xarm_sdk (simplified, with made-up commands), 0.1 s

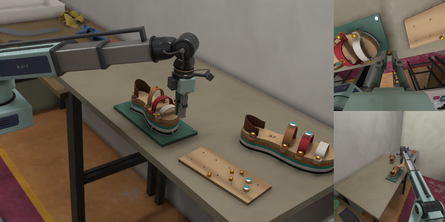R 478 -585 125, 0 -1 -100, -22 -98 0, 12. Base. Camera -331 -1505 795, 56 68 -48, 80 -60 7
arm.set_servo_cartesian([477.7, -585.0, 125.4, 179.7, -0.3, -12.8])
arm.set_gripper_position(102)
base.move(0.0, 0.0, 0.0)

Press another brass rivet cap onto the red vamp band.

arm.set_servo_cartesian([461.3, -525.0, 138.4, 180.0, 0.1, -6.8])
arm.set_gripper_position(0)
base.move(0.0, 0.1, 0.0)
